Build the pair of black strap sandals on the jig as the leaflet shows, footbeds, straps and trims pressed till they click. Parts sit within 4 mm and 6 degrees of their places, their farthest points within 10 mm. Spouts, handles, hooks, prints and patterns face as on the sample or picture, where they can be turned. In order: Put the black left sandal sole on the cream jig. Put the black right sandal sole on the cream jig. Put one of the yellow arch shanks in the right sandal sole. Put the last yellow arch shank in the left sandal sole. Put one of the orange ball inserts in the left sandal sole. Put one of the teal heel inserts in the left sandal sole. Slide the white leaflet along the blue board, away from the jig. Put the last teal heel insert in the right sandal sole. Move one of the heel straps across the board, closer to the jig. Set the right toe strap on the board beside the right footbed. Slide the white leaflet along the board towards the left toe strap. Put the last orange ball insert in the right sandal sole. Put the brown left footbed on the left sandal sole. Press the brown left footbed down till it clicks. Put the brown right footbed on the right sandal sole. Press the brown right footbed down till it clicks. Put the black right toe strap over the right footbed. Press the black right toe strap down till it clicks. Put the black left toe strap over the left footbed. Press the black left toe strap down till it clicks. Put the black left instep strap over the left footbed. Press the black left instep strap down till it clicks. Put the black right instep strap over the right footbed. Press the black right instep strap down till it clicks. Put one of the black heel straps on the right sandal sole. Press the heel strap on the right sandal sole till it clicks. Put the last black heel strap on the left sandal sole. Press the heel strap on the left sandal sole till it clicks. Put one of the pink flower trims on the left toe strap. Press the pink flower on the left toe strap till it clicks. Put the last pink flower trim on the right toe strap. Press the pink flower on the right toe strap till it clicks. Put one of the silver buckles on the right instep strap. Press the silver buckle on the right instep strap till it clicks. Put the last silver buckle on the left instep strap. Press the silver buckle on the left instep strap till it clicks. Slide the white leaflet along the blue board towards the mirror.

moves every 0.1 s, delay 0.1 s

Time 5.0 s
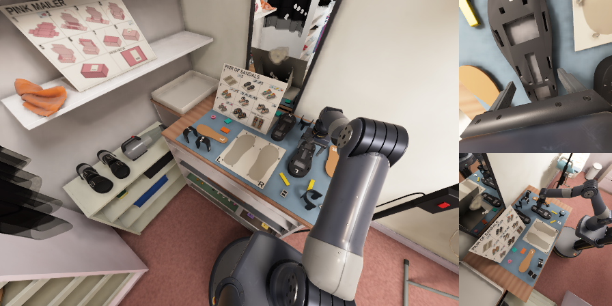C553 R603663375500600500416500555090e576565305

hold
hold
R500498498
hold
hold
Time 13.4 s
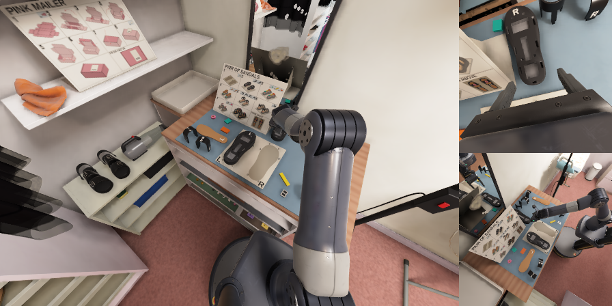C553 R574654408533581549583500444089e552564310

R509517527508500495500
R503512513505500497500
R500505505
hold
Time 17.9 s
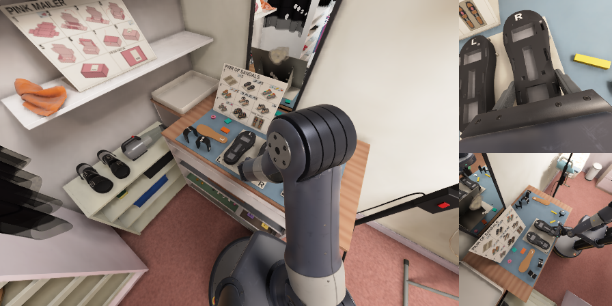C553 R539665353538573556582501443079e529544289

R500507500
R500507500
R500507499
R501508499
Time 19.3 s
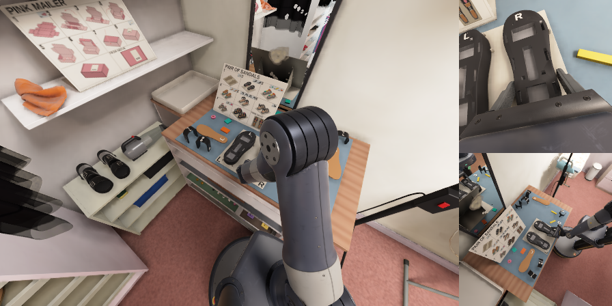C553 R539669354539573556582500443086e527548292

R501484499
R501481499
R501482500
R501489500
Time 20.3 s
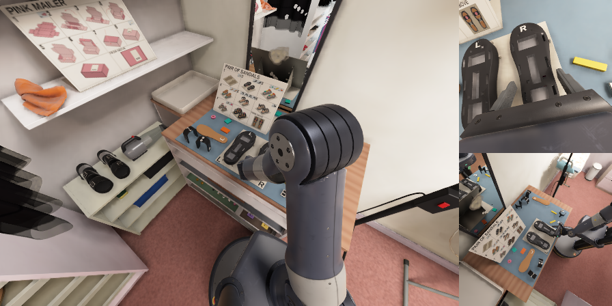C553 R539661354539572557582500443086e529543286

R509488495502512512460
R512489494502518517460
R514494493502523521460
R515497492502526522466
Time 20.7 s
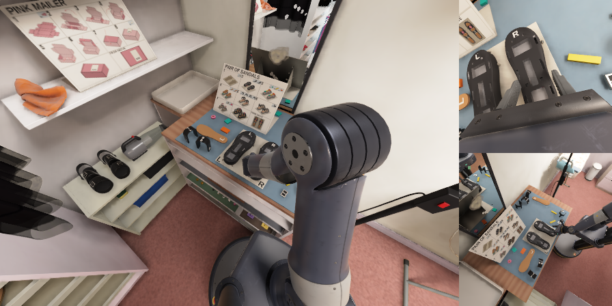C553 R543658352535579551567516428058e536538281

R515498491502527521500
R515499492501527520500
R516501492500528519500
R516502491499528518500
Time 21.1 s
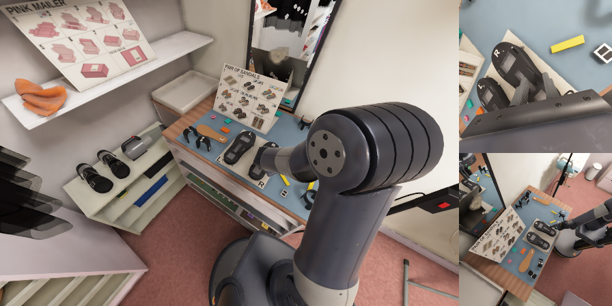C553 R549658349527588540526533409029e542536279

R515502491499529517500
R515502491498530516500
R515503491497530515500
R515504491496530514500
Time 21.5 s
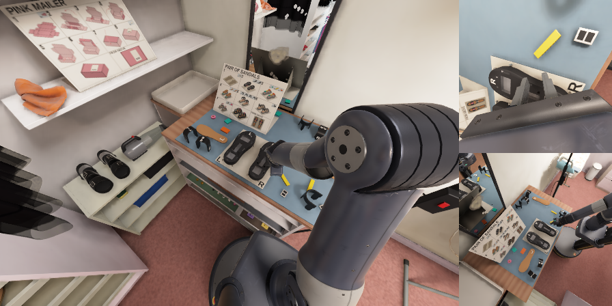C553 R555659345519594527476531408029e548536279

R515505490496531513500
R515505491495531512500
R515506491494531511500
R515508491493531510500
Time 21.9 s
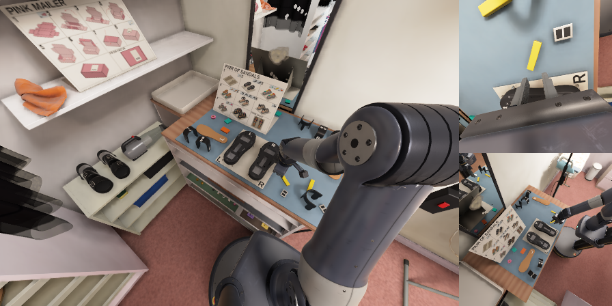C553 R562661342510599514433516428029e553537282

R514510491493531509500
R511513492494525506500
R509514494495518504500
R505509496497509502500
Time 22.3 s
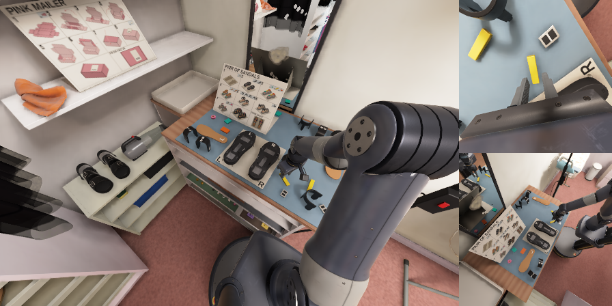C553 R567666339501600502408502460029e558541287

hold
hold
R500499500501500500500
hold
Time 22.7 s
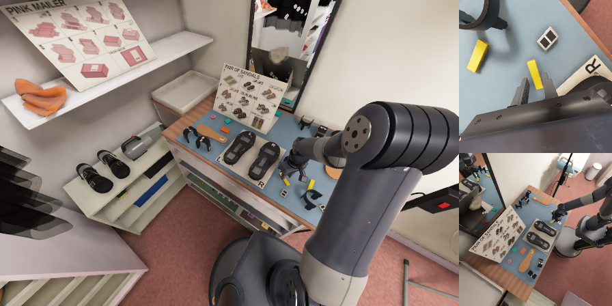C553 R568668338500600500406500465029e559542288

hold
R500506500
R500513500500501500500
R500512500
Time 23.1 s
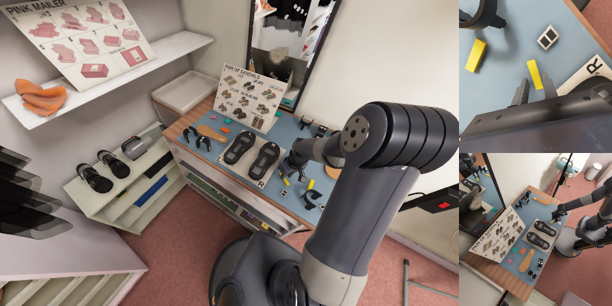C553 R568671339500600500406500466029e559543290

R500508499
R500504499
hold
hold
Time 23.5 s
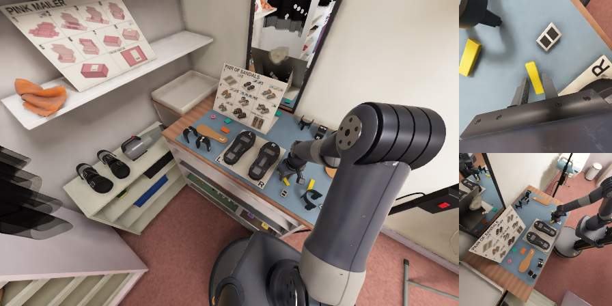C553 R567673339500600500406500466029e559545292

hold
R501499499500500500471
hold
hold
hold
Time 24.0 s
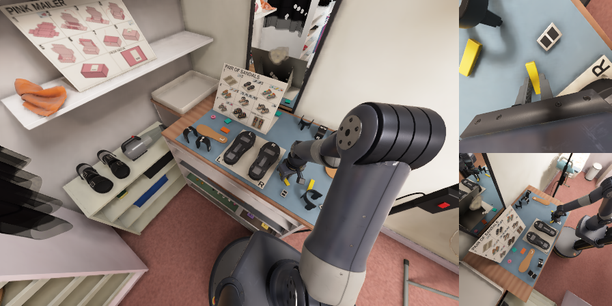C553 R568673339500600500406500466017e559545291

hold
hold
R499493500
R498483500500501500500
R494474504499507499500
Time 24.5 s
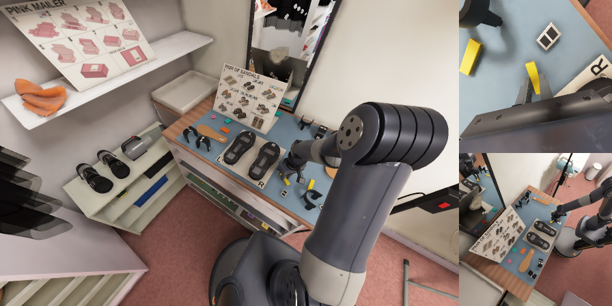C553 R567670339500600500406500466017e559543289

R486470512498516498500
R479473518497523496500
R476482520497526496500
R475488521498528496500
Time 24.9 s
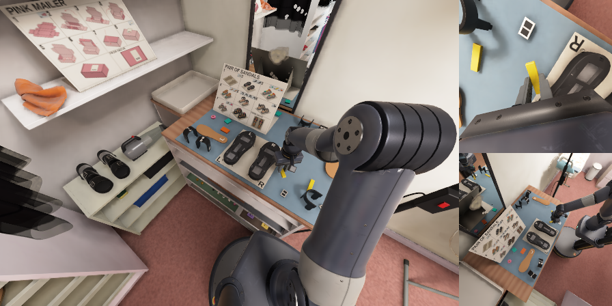C553 R559659346504600496400504496017e553541288

R474492521498530495500
R474496522498530494500
R473501522499530494500
R477505519499526494500
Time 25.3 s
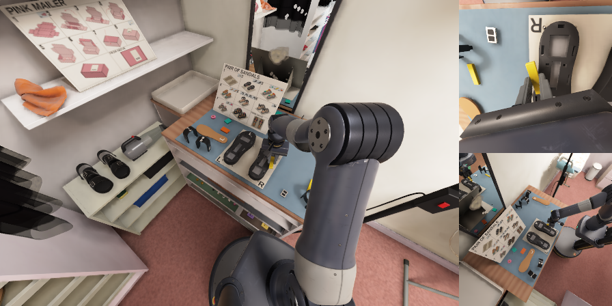C553 R547657355510599489409513539017e546547295

R484509513500518496500
R491509507500511498500
R496504502
hold
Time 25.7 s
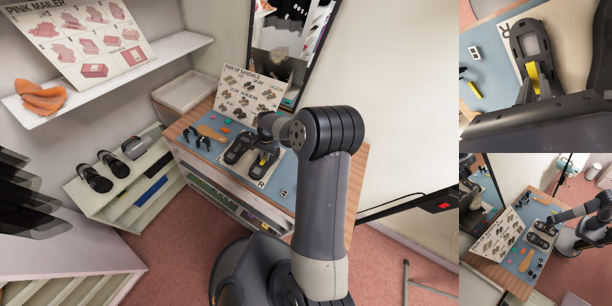C553 R543661359512598487418517555017e543552300

hold
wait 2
R501502500
R502505501
R501506500
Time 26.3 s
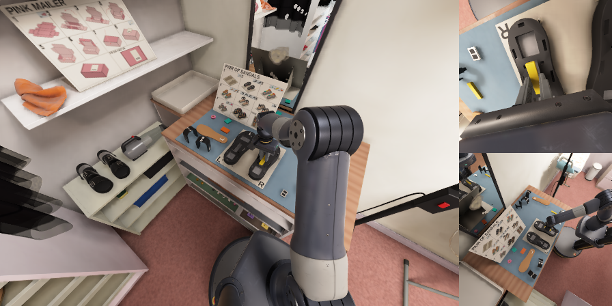C553 R543661360511598487418517555017e543553301

R501504500
R500502501
R500500502501501500500
R500500501505501503500
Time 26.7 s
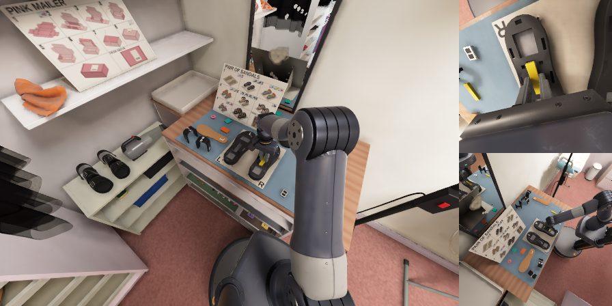C553 R543663360511598487418517555017e543554302

R501501499509500507500
R501501497509500508500
R501502497507500507500
R501502498504500504500
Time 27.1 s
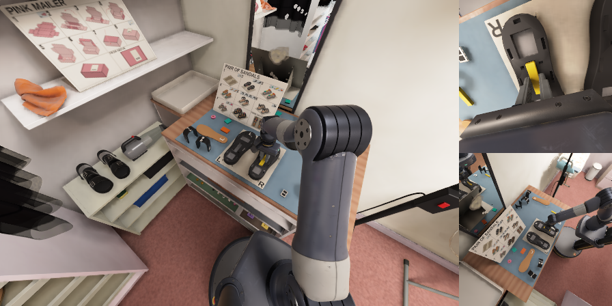C553 R543664360502600497418503557017e546550298

R500501498
hold
hold
hold
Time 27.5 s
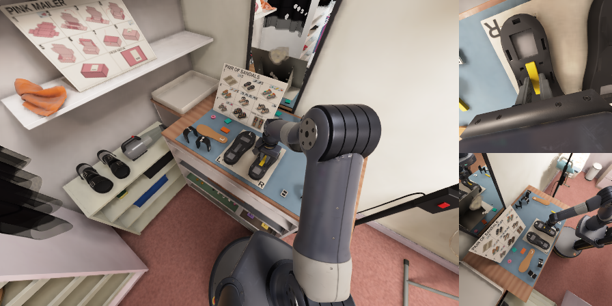C553 R543665360500600500418500557017e546549298

hold
hold
R500499498
hold
R501499498
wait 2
R500499499501500500512
hold
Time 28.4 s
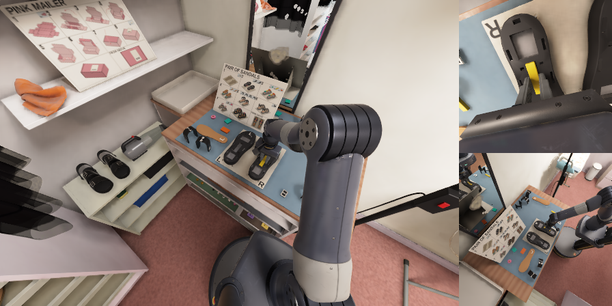C553 R543665360500600500418500557017e546549297

R500499499500500500500
hold
R502499498
R509493494
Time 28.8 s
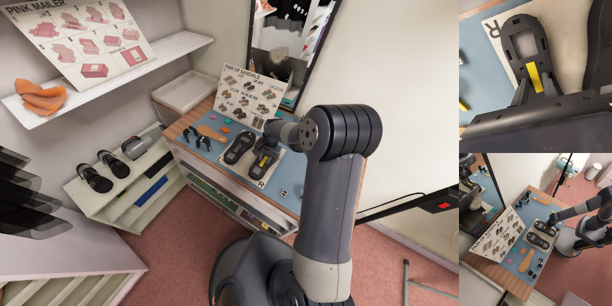C553 R543665360500600500418500557029e546549297

R520487488
R535487480
R548491473
R555495469
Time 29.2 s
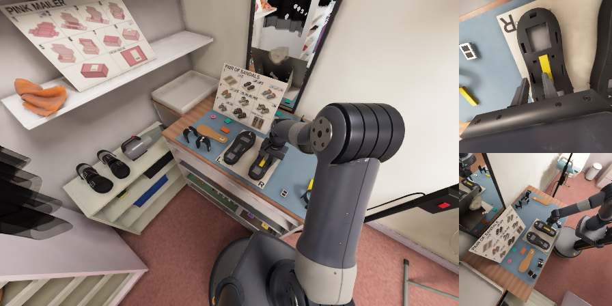C553 R554660354500600500418500557029e553543291

R555499469500499500500
R556502468
R555505469
R554508469
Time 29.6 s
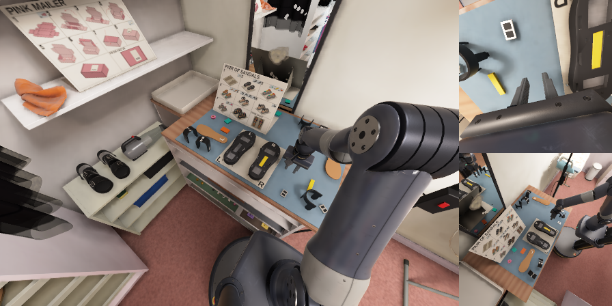C553 R578661341500600501417499556029e564540284

R550511471
R537514478
R523514487
R510509494
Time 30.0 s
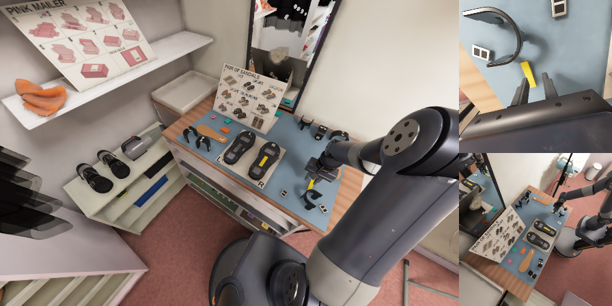C553 R596666331499600501417499556029e574542283

hold
hold
hold
hold
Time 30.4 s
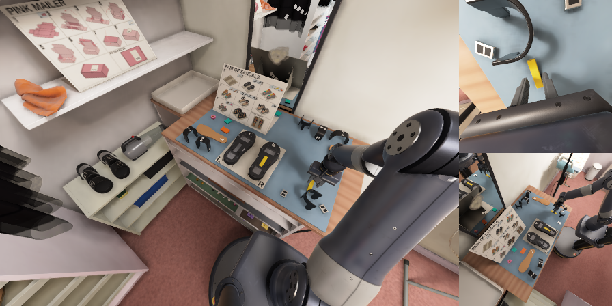C553 R598667330500600500417500556029e574542283

hold
R500500500
hold
R500499500
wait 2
R500507499
R500514499
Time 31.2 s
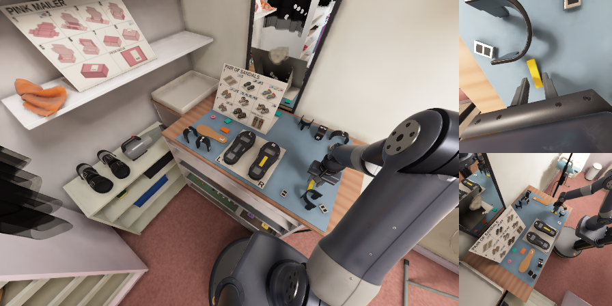C553 R598668330500600500417500556029e574543284

R500514499
R500509499
hold
hold
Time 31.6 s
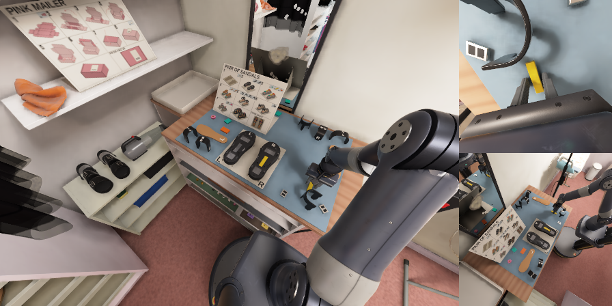C553 R598673330500600500417500556029e576545287

hold
R500499499500499500471
hold
hold
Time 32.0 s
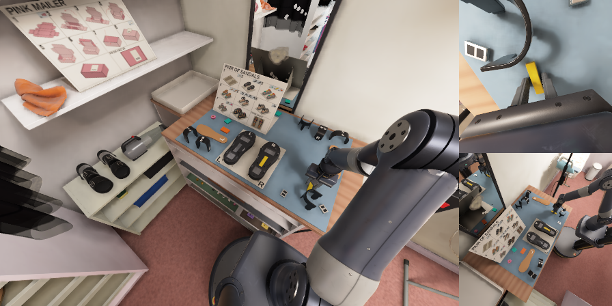C553 R598673330500600500417500555019e576545287

hold
hold
hold
R497494502
R490485506
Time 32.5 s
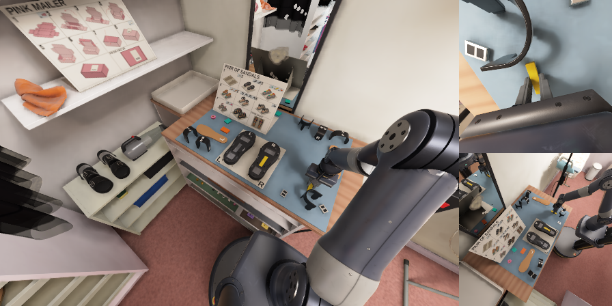C553 R598673330500600500417500555017e575545286

R478478513501501501500
R463476521501501503500
R452478528501500503500
R448482531501500503500
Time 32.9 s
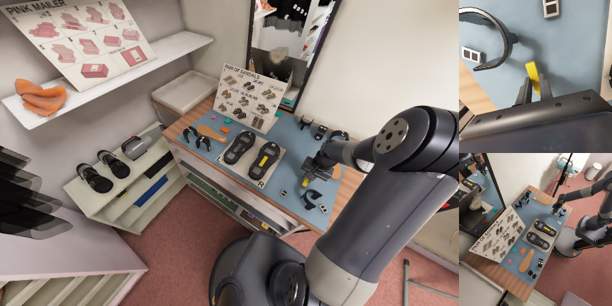C553 R586664338498600501417498556017e566541285

R447486531501500504500
R446488532502500504500
R446490532502500504500
R445491532501500504500
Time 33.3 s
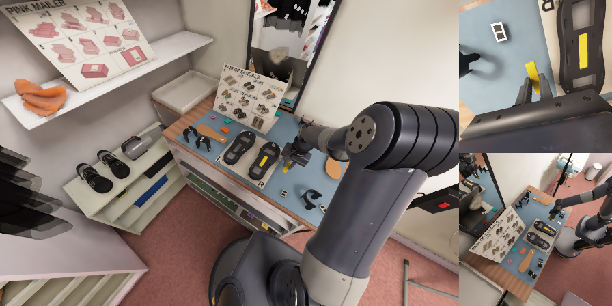C553 R563658351493600503417493556017e556542289

R445492532501500503500
R446494532502500503500
R446496533502500504500
R446498533502501504500
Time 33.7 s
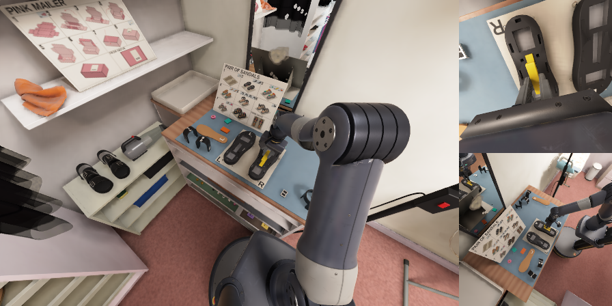C553 R538655365489599504418489556017e546548296

R447502532502501503500
R448506530502500503500
R458510524501500503500
R473513516501500503500
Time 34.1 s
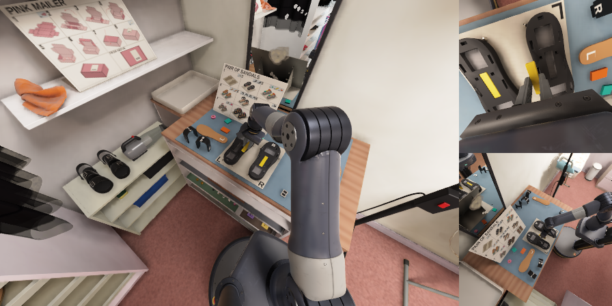C553 R516657379485599506419484556017e536557304

R487511507
R497505502
hold
hold
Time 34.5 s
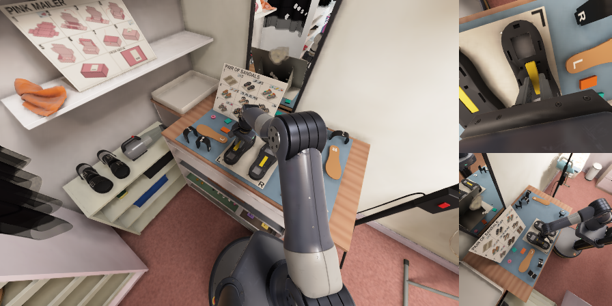C553 R510661382483598506419482556017e535561306

hold
hold
hold
R501499498
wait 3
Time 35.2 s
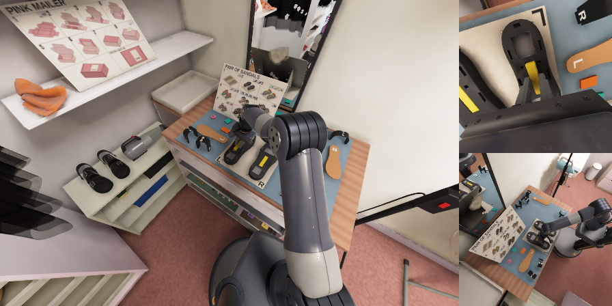C553 R510661382483598506419482556017e535560306

R501502499
R501505498500501499500
R500505498
R500504499
R502502499
